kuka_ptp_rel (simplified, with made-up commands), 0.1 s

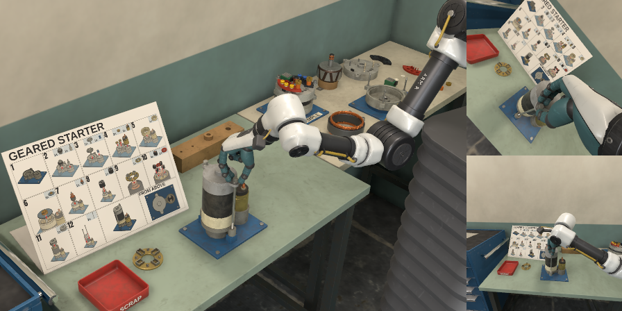R joints 25 -1 90 -31 -92 49, 526 -307 207, 0 1 -100, 56 -83 -1, 14, tips 15 32 124, 23 61 126, 6 62 125, -10 41 66, -21 39 59. Torso joints 449. Base. Camera 1203 754 1107, -44 -70 -56, -86 50 5

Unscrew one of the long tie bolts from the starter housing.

PTP_REL {A1 2.82, A2 -0.52, A3 -5.19, A4 -2.39, A5 -3.92, A6 9.57}
GRIP(13.9)
